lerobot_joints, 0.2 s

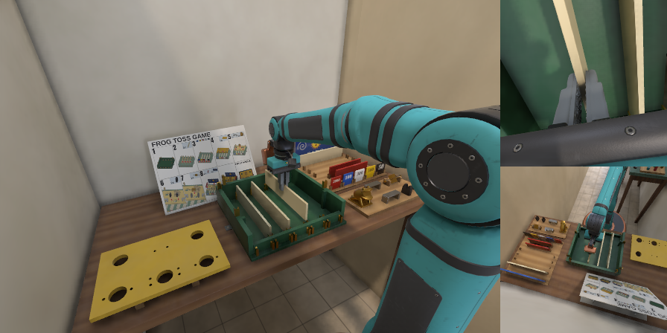R joints 9 -8 113 0 75 -7, 561 -75 907, 0 0 -100, 2 100 0, 7. Base. Camera -72 333 1354, 83 -36 -43, -43 -90 -6
{"j1.pos": 8.6, "j2.pos": -7.8, "j3.pos": 113.3, "j4.pos": 0.1, "j5.pos": 74.7, "j6.pos": -7.3, "grip.pos": 6, "forward.pos": 0.0, "left.pos": 0.0, "turn_left.pos": 0.0}

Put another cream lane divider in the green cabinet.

{"j1.pos": 8.6, "j2.pos": -7.7, "j3.pos": 114.5, "j4.pos": 0.2, "j5.pos": 72.9, "j6.pos": -7.9, "grip.pos": 0, "forward.pos": 0.0, "left.pos": -0.1, "turn_left.pos": 0.0}
